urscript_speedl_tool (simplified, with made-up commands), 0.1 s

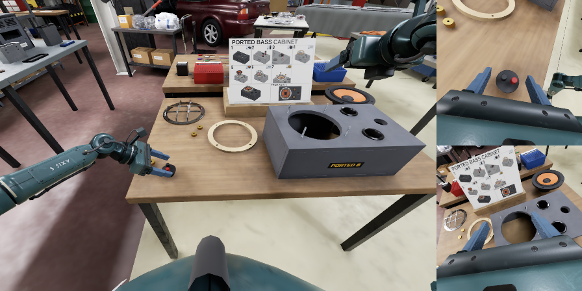R 326 156 451, 9 56 82, 99 1 -11, 90. L -185 486 422, 71 66 23, 31 -1 -95, 74. Base. Head -2 43. Camera 534, 0 68 74, 100 0 0

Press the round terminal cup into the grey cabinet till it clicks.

right: speedl(in_tool([0.000, 0.000, 0.000, 0.00, 0.00, 0.00]), a=5)
right: rq_move(46)
left: speedl(in_tool([-0.021, -0.005, 0.021, 0.00, 0.00, 0.00]), a=5)
left: rq_move(83)
set_base([0.000, 0.000, 0.00])
set_head([0.00, 0.00])
